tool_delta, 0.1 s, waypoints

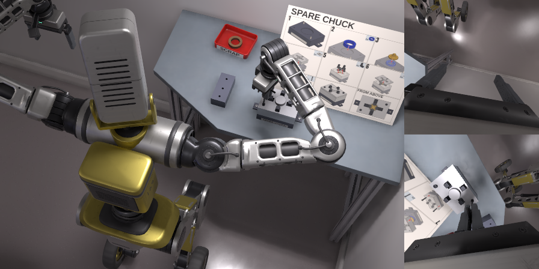R 171 1266 816, 0 100 1, -66 0 -75, 4. L -476 1174 961, 0 100 0, -95 0 31, 110. Base. Camera 1408, -2 88 47, 100 2 0

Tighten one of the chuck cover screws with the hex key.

R500500500500501484496 L500500500 B500500500
